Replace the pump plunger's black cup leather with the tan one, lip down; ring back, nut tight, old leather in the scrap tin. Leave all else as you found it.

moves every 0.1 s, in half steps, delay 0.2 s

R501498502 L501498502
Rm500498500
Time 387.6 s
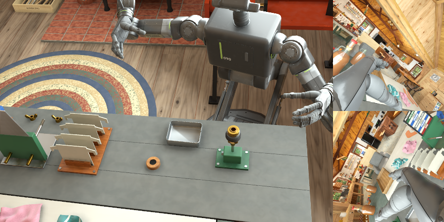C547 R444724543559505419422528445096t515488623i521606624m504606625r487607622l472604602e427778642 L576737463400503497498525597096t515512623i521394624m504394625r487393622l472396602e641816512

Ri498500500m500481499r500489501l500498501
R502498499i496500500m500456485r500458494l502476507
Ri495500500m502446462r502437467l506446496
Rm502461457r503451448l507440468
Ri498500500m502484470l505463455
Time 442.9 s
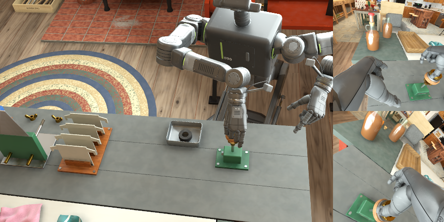C547 R537781465500600500490500401042t522505624i515580625m506544574r490541566l478539559e477737541 L586771477433574500499500600062t514506625i515401626m506457574r490459566l478461559e680742549

R449500524498478501500t490507500
R467502546500478500500t488499500
R494504557500478500500t488490501
R525502554500476500500t493485501
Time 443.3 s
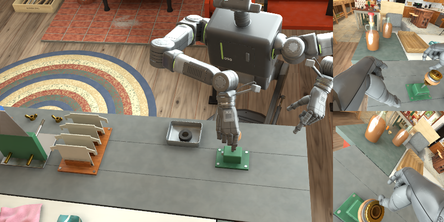C547 R528780466500600499503499400019t518528623i515580625m506544574r490541566l478539559e468739544 L585771477433574500499500600062t514506625i515401626m506457574r490459566l478461559e680742549

R547500543500476500500t498484501e503492501
R559500521502478499500t504487501e522494491
R561500500500478500500t509493501e534498483
R548498475499480498500t511501502
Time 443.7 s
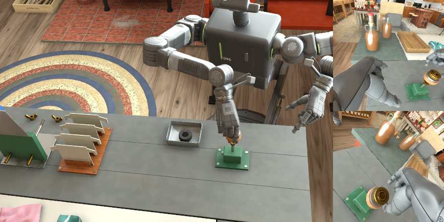C547 R536781474499600500519500402043t505504623i515580625m506544574r490541566l478539559e466738545 L585771477433574500499500600062t514506625i515401626m506457574r490459566l478461559e680742550

R529500460499480498500t510507501
R501500452499480498500t505511501
R476500458500478500500t500513500
R454498478498478501500t497512500
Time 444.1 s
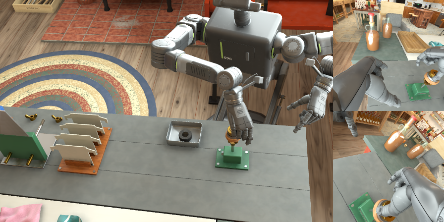C547 R541781466500600500533500405040t524507624i515580625m506544574r490541566l478539559e473741541 L586771477433574500499500600062t514506625i515401626m506457574r490459566l478461559e680742549

R445500504498478501500t491507500
R452500531500480500500t489499500
R470502552500478500500t489490501
R491500571500478500500t493483502
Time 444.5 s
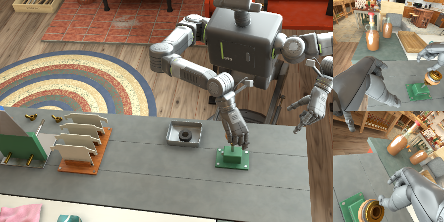C547 R533781466500600500544500410018t515529622i515580625m506544574r490541566l478539559e467744543 L585771477433574500499500600062t514506625i515401626m506457574r490459566l478461559e680742549

R509498577500478500500t499481502
R514496555t504486501
Rt504495500
Rt504502500
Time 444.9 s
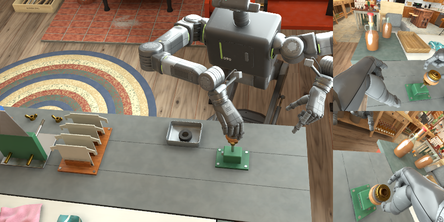C547 R533781477499600500554500416037t511511624i515580625m506544574r490541566l478539559e460744547 L585771477433574500499500600062t514506625i515401626m506457574r490459566l478461559e680742550

hold
hold
Rt501502500
Rt500501500
